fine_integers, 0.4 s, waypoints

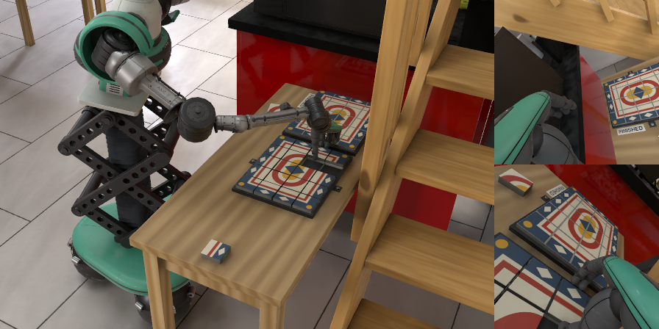R 628 -104 31, 1 0 -100, 33 94 0, 55, tips 15 11 125, 24 81 126, 6 80 126, -10 43 56, -22 42 51. L 479 275 382, 0 0 -100, -100 0 0, 96, tips 15 12 123, 21 -106 124, 4 -106 125, -13 -107 122, -28 -104 102. Camera 625 -1619 1081, -12 79 -60, 99 15 1
62800,-10400,3094,5200,30918,35,5486,1480,1077,12470,2389,8079,12557,645,8046,12571,-1039,4265,5632,-2185,4174,5116,47864,27525,38206,22194,-22202,2,9600,1508,1203,12307,2107,-10567,12423,402,-10621,12530,-1250,-10691,12154,-2810,-10438,10221

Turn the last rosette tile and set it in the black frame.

60454,-6771,6194,5326,30955,-8,6273,1479,813,12474,2389,8579,12557,647,8521,12571,-1039,4165,6031,-2192,4055,5532,47834,27524,38222,22200,-22201,4,9600,1508,1203,12307,2107,-10567,12423,402,-10621,12530,-1250,-10690,12154,-2810,-10438,10222
